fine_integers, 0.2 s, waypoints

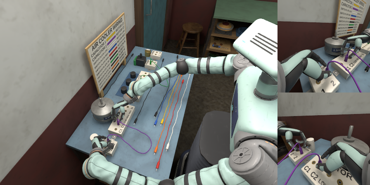R 625 90 828, -20 69 -69, 96 28 0, 9, tips 13 24 104, 13 55 105, 6 36 61. L 624 208 828, -19 -69 -70, -96 27 0, 8, tips 13 -24 104, 13 -54 105, 6 -36 61. Base. Camera 327 502 1581, 26 -63 -74, -93 -36 -2
62491,8974,82782,-14577,-19412,-6157,899,1347,2389,10444,1285,5465,10512,568,3631,6090,62400,20776,82769,14689,-19372,6214,807,1316,-2402,10423,1279,-5381,10489,561,-3558,6077,0,0,0

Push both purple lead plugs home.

62397,8374,84342,-14651,-19427,-6138,1476,1174,1971,10436,1288,5701,10559,468,3616,6250,62287,21333,84342,14689,-19396,6242,1547,1179,-1946,10443,1232,-5764,10489,528,-3616,6222,7,-1,0
